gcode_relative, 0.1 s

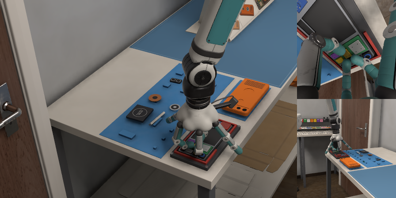R 439 289 22, 7 -4 -100, -15 99 -5, 16, tips 0 -17 133, 106 -35 135, 10 13 133, -9 13 132, -109 -35 132. Base. Camera -211 1068 874, 60 -57 -57, -72 -69 -6

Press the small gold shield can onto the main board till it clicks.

G91 G1 X0.0 Y0.0 Z0.0 A0.0 B0.0 C0.0 S19.0
M100 (ring) -1.1 1.2 0.2
